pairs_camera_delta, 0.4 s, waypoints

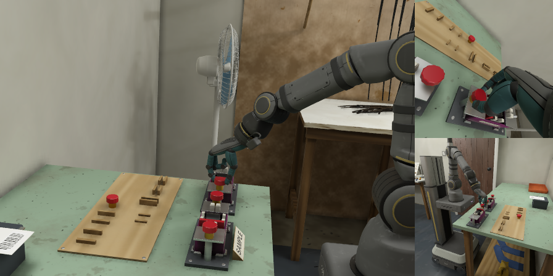R 32 99 1040, -5 96 29, -90 -17 40, 10, tips 12 24 104, 12 57 105, 5 36 54. Base. Camera 485, 6 -95 -30

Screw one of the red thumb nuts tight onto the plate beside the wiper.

position x=-1 y=+0 z=+0 rotation rx=-1.2 ry=+28.7 rz=+9.1 grip=-10 thumb thumb_x=+4 thumb_y=+20 thumb_z=-7 index index_x=+4 index_y=-20 index_z=-6 middle middle_x=+0 middle_y=+1 middle_z=-1 | base forward=+0 left=+0 turn_left=+0.0
